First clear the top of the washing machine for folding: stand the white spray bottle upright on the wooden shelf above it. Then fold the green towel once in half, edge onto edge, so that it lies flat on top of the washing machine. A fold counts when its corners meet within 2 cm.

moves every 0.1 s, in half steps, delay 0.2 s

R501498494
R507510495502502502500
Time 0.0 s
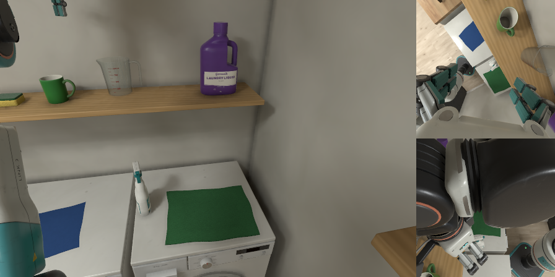C531 R382508426500600500556500583120e416506332

R517534494504506503500
R527552492507508505500
R536572491509512507500
R544588492511516508500
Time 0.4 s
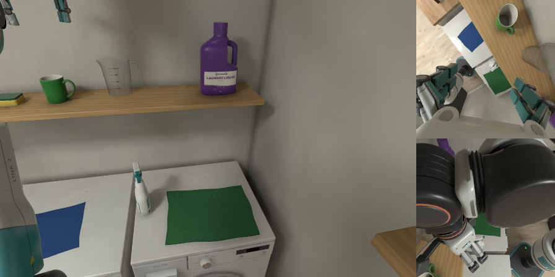C531 R384514426499600501558500581120e420501325

R545596492511516508500
R545596492511514508500
R544596492511516508500
R544594492511516508500
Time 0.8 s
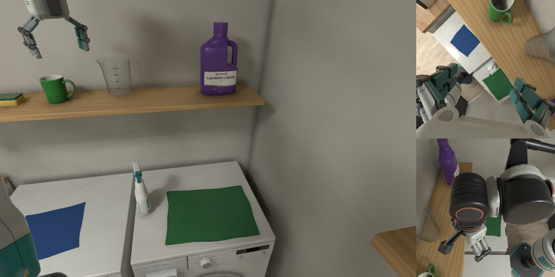C531 R393534425493599510567497574120e429492305

R546594490511516508500
R546596490511516508500
R545596492511514508500
R545594492511514508500
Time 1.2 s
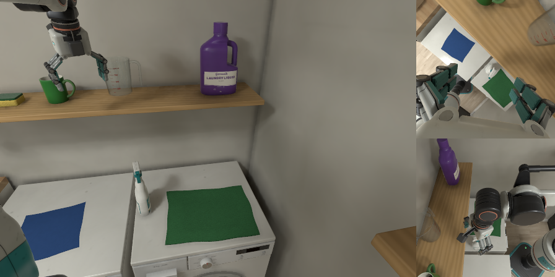C531 R403557423489597519576496565120e433489293

R545594492509516507500
R545596492509516507500
R545596492511516508500
R545596492511516508500
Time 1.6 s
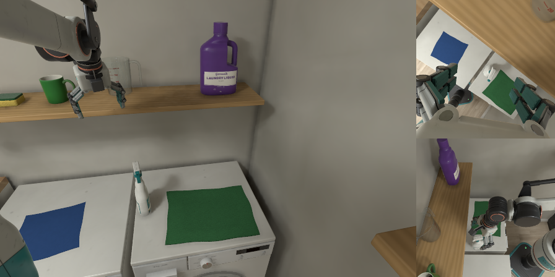C531 R414582422485594530584496554120e435489289

R545594492511516508500
R545594492511516508500
R545594492509514507500
R542590492509514507500
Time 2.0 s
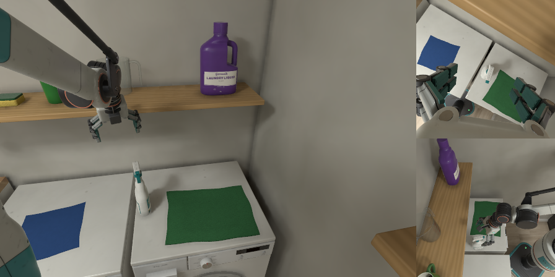C531 R424604421483590540590498543120e436489294

R535572493507512505500
R525550493504510503500
R513524494502504502500
hold
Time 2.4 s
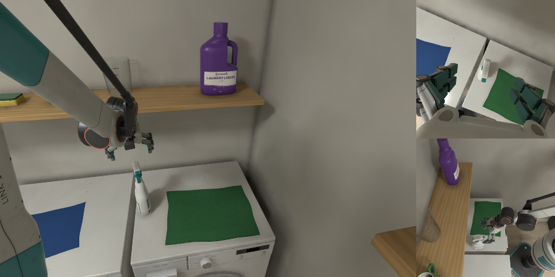C531 R431620421483587547593500536120e438491302

hold
R500496498
hold
hold
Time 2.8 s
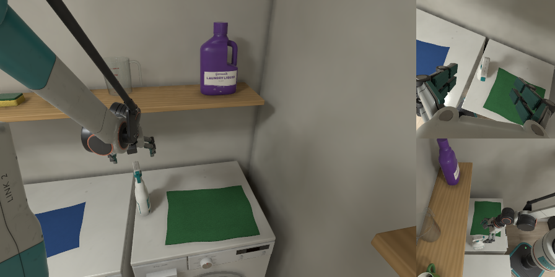C531 R432622420482586547594500535120e438492305

R501496496
R501494494
hold
hold
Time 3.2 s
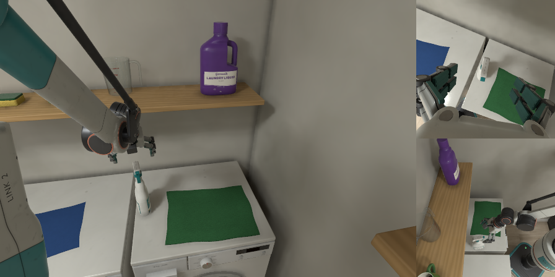C531 R432622421482587547594500535120e438492305

hold
R497522510504500501485
R489546525508500503462
R485562536512500504500
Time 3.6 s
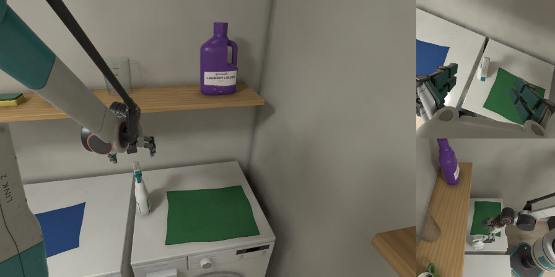C531 R431624421482586548594500535120e438493308

R485568538514498504460
R488562531511498506460
R491550523507498505473
R492542515
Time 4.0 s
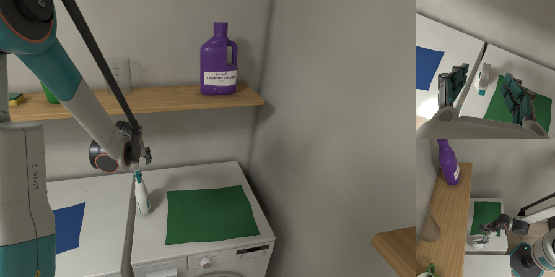C531 R428638430479581555593500536070e439501327

R492534513504500501500
R495520507
hold
hold
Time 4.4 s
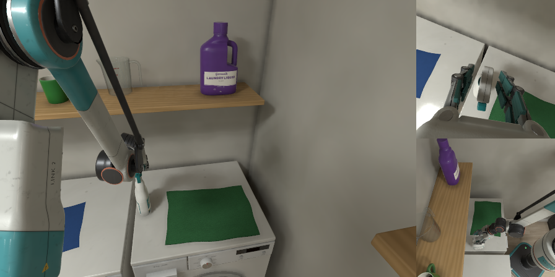C531 R426646434478579558593500536060e438507337

hold
hold
hold
R501496496500500500460
R501496496500500500460
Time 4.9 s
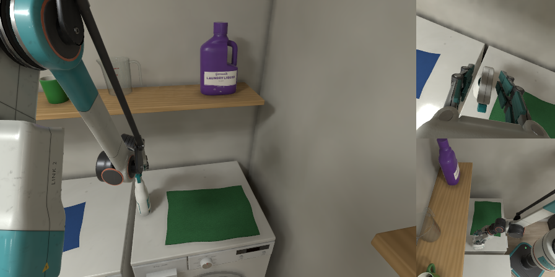C531 R426646433478579558593500536060e438507337

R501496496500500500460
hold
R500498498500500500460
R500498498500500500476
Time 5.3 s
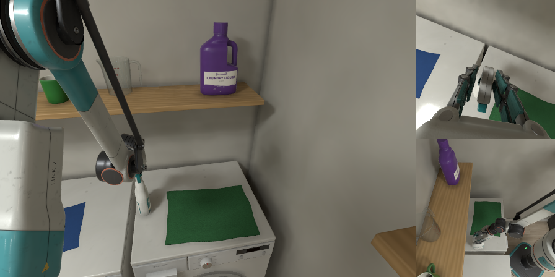C531 R426646433478579557593500536024e438507337

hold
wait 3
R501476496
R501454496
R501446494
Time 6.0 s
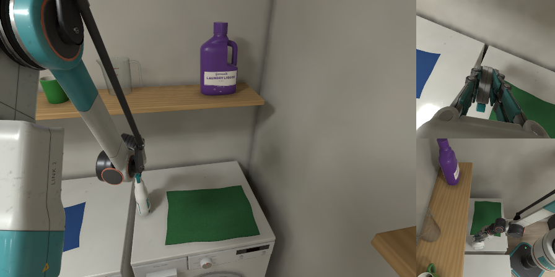C531 R426646433478579557593500536024e438506335

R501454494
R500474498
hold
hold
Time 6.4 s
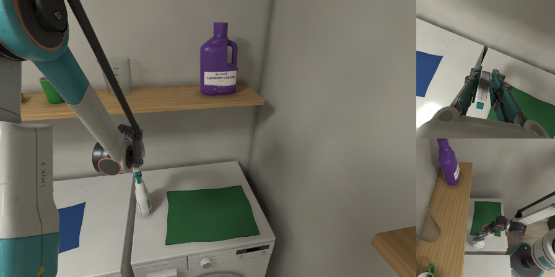C531 R426637433478579557593500536025e438501327

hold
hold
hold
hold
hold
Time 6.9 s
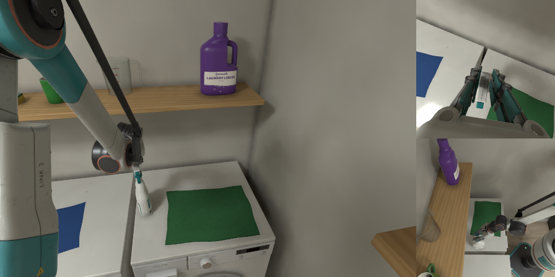C531 R426636433478579557593500536026e438501327

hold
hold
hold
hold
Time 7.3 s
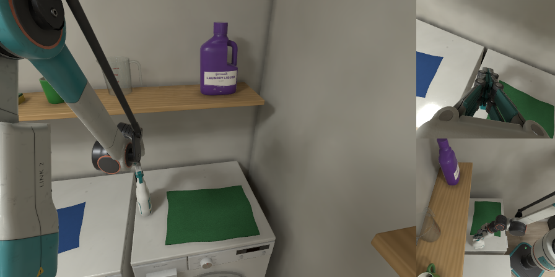C531 R426637433478579557593500536000e438501327

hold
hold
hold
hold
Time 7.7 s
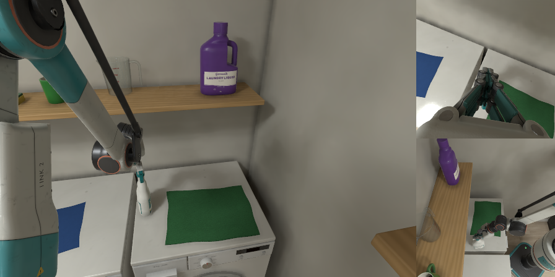C531 R426636433478579557593500536000e438501327

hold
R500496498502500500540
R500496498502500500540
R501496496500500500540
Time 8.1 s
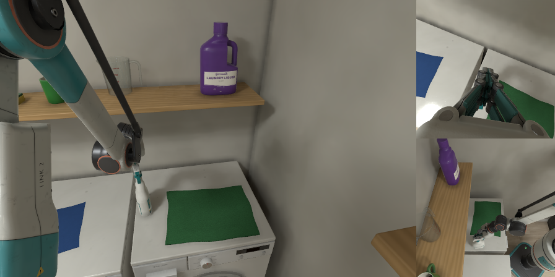C531 R426636433478579557593500536000e438501327

R501496496500500500540
R501498496500500500540
R502498498500500500521
hold
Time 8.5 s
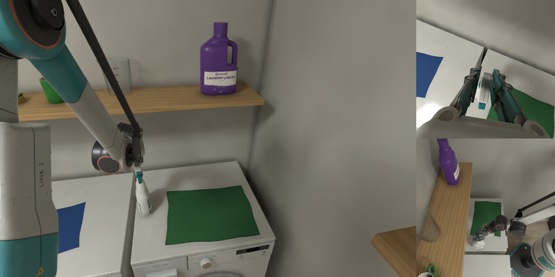C531 R426636433478579558593500536039e438501327

R501496496
R503508496
R508526497
R512538498
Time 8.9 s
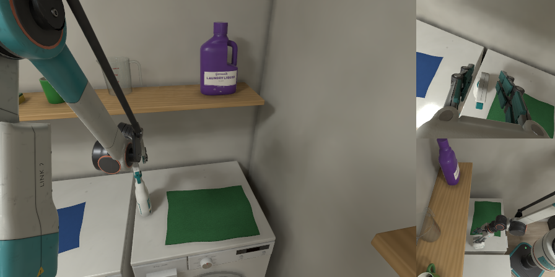C531 R426636433478579558593500536060e438501327

R512538498
R509526495
hold
R501498496
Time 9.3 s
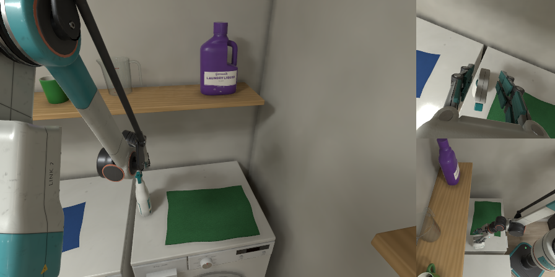C531 R429645433478579558593500536060e440506336

hold
hold
hold
hold
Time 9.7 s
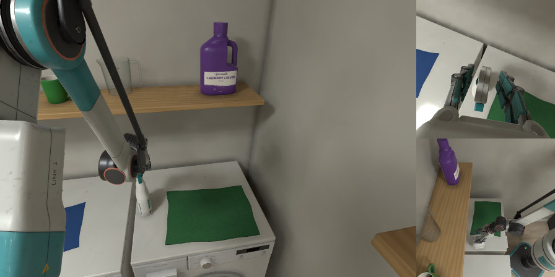C531 R429646433478579558593500536060e440506336

hold
R501496496500500500460
R501496496500500500460
R501498496500500500460
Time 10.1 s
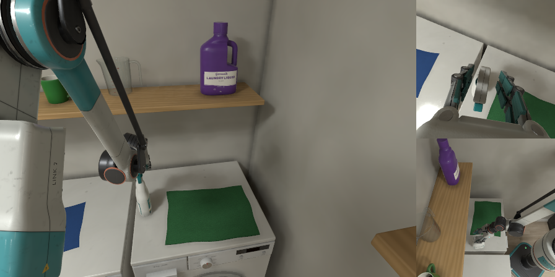C531 R429646433478579558593500536060e440506336

R501498496500500500460
R500498498500500500490
R500496498500500500490
R500496498500500500490
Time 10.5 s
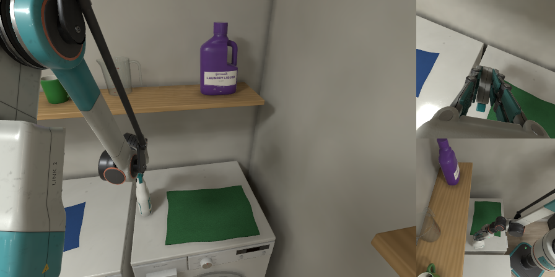C531 R429646433478579557593500536024e440506336

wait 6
R501496496
hold
hold
R503474496
R503452496
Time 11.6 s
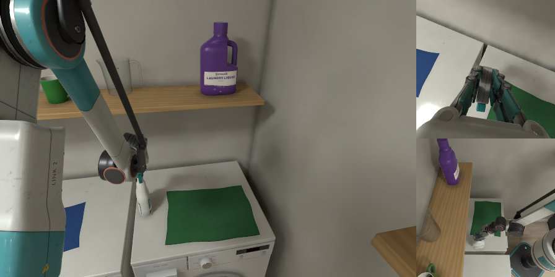C531 R429646433478579557593500536024e439506336

R501446494
R501450492
R501466496
hold
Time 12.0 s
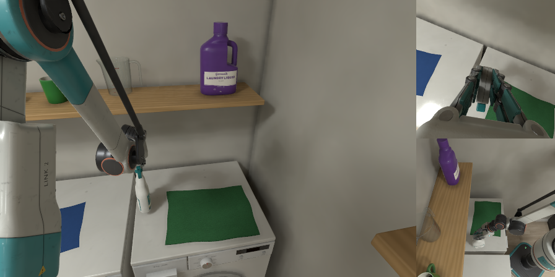C531 R429637433478579557593500536024e439501327

hold
hold
R515466492502502500500
R532436488502506500500
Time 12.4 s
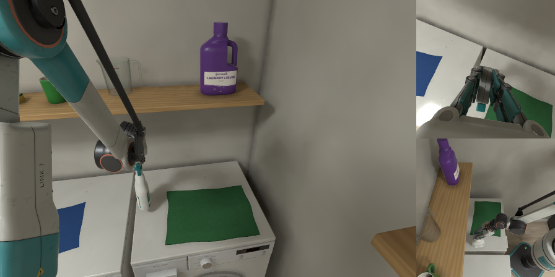C531 R429636433478579557593500536024e439500326

R542416486500508500500
R546406488502510500500
R550402491504512501500
R550402491504512501500
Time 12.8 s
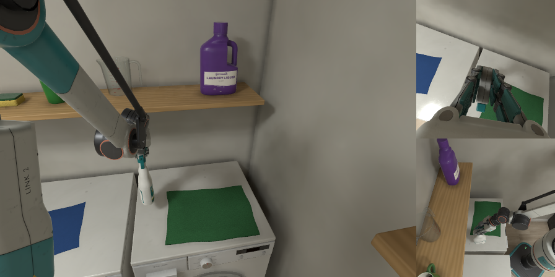C531 R436622432481580557595500532024e440495315

R550402491504510501500
R550402491504510501500
R550402491502510500500
R548400488502512500500
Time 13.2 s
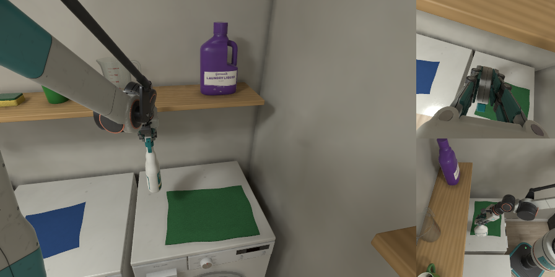C531 R447601430485579559597500524024e440490297

R542398490504512501500
R536398491504510501500
R527396492502508500500
R523394495502508500500
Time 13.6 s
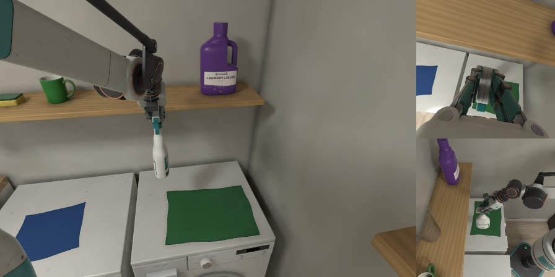C531 R456580428490579560599500516024e438488283

R517392496504508501500
R511390495504506501500
R505390495504504501500
R503390494502504500500
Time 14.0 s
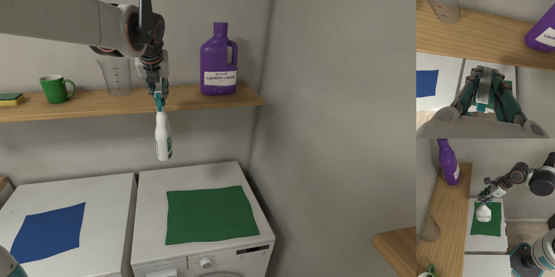C531 R461558428494579561600500510024e436488274

R501390496502506500500
R500390498504506501500
R500390500504504501500
R499394508502504500500
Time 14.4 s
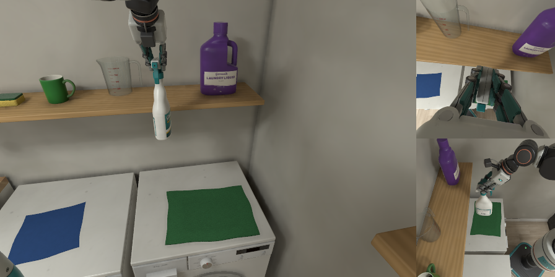C531 R461534428497580560600500506024e435488272

R493416537502504500500
R486442571
R481470592
R481490598
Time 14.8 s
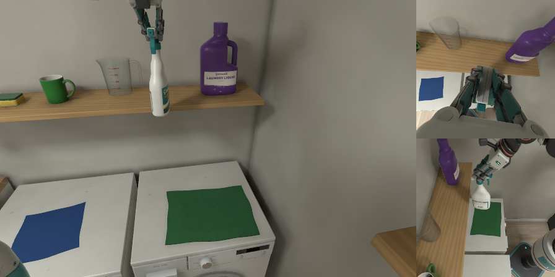C531 R460513437498579561600500503024e438488283

R481496598
R481496594
R482496584
R486500571
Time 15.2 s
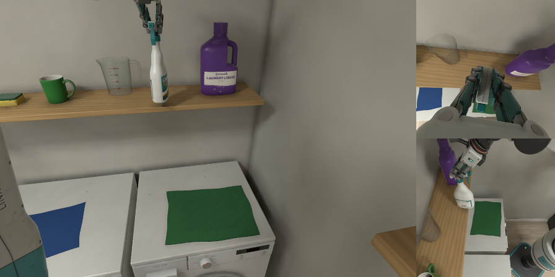C531 R456513457498579561600500503024e440490299

R492512541
R496522516
R499520496
R501514492
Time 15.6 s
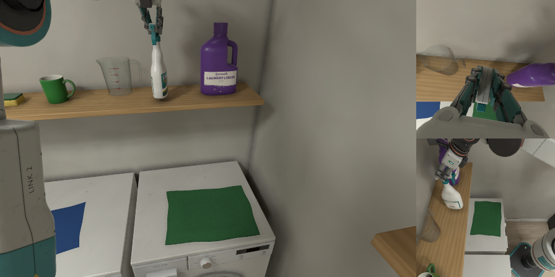C531 R453517472498579562600500503024e441495315

R503506494
hold
hold
hold
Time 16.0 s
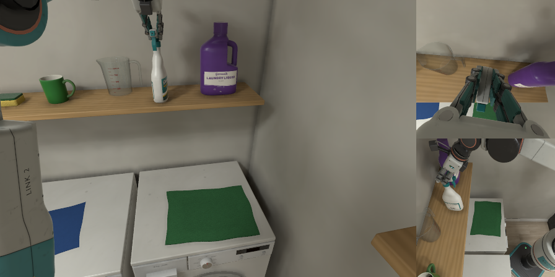C531 R453521472498579561600500503024e441495315

R501492492502502500500
hold
hold
R501496494
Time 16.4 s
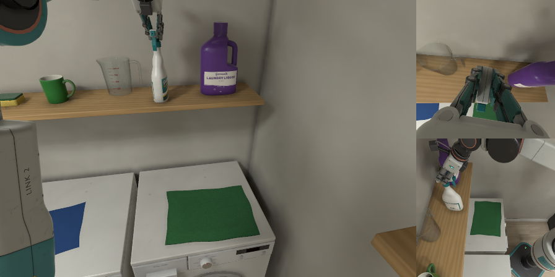C531 R453521472499579562600500502024e441495314

R501498496
hold
hold
R501502496500500500536
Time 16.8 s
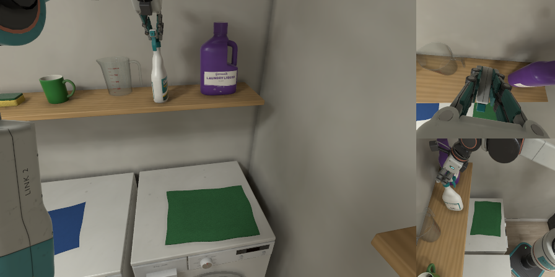C531 R453521471499579562600500502024e441495314

hold
R503502496
hold
hold
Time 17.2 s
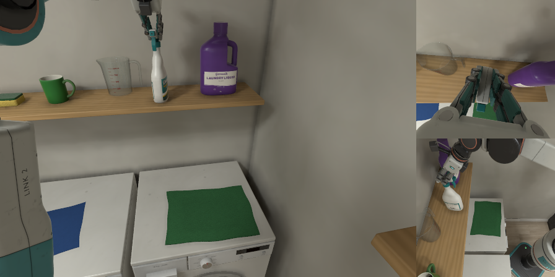C531 R453521471499579562600499502027e441495314

hold
R499494490
R501492466
R503490436
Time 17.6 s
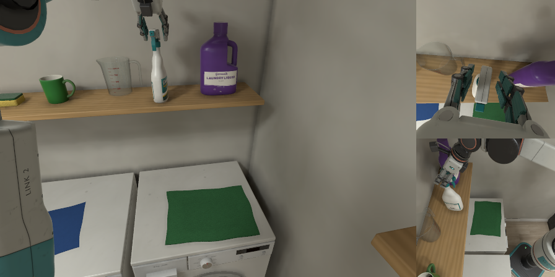C531 R453521471499579562600500502060e441495314

R505486406
R504490394
R504516400494498501500
R504546414488498500500
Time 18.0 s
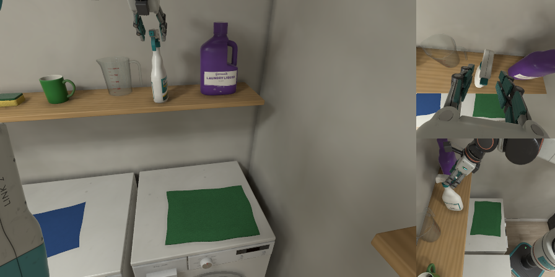C531 R453520457499578562600500502060e439491302

R506576442484498498500
R505596462482498498500
R506602473480498499500
R506602473480496499500
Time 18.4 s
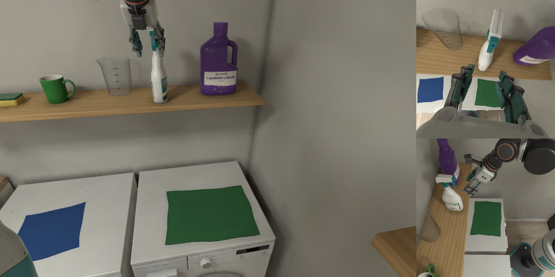C531 R454536440498584554600499504060e438488286

R504602470480496499500
R504602470480498499500
R503602474482498498500
R503602476482498498500
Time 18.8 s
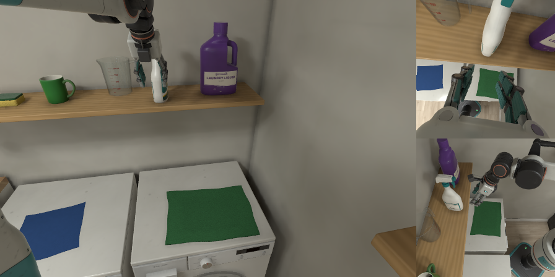C531 R455556435498590543600499506060e438489288

R503600478484498500500
R505600478486498500500
R505602478486498498500
R503602480488498498500
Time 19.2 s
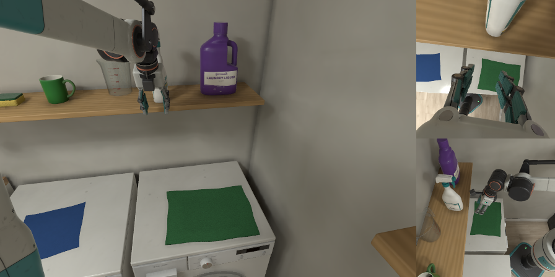C531 R456580431498595532600499508060e439490294

R502602482488498498500
R503602480488498498500
R502602482490498501500
R502602482490500501500
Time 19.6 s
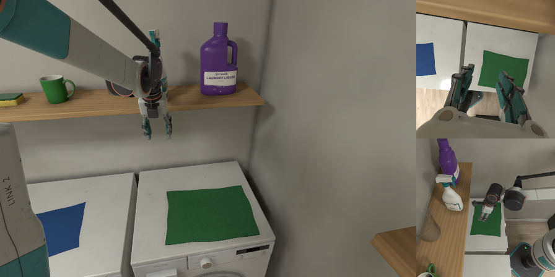C531 R456604427499597523600499509060e441492304

R504600482488500498500
R502600482488498498500
R502602484490498499500
R502602484490498499500
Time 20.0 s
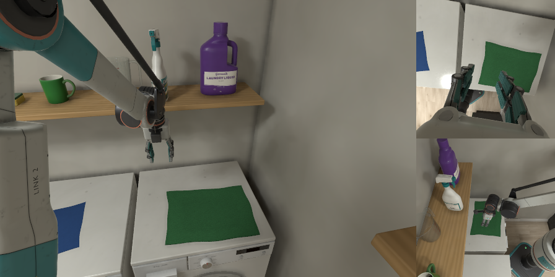C531 R457630424499599515599499511060e443499323

R502602482488498500500
R502602482488498500500
R504600484490500499500
R504596484490500499500
